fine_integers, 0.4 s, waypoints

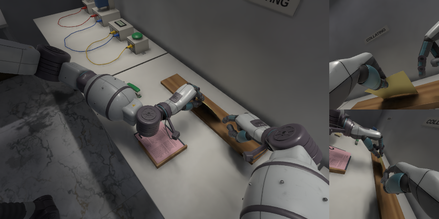R 805 -281 863, 9 15 -98, 48 86 18, 0, tips 44 96 117, 40 136 150, 8 50 80. L 810 -79 896, 77 -2 -64, -63 -19 -75, 0, tips 21 -50 155, 24 -68 156, 9 -54 89. Base. Camera 366 -424 1453, 41 53 -75, 79 -61 0
80460,-28087,86302,7837,29811,2655,0,4386,9581,11697,4022,13643,14972,775,4981,7996,80984,-7877,89551,-18824,15665,-8950,0,2120,-4989,15465,2447,-6769,15589,870,-5364,8937,0,0,0

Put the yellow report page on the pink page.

70454,-28405,87725,7912,29741,2686,0,4382,9570,11711,4017,13636,14977,761,4937,8071,79777,-7849,93727,-18802,15642,-8942,0,2217,-6550,14980,2634,-5476,15210,871,-5398,8272,31,10,2
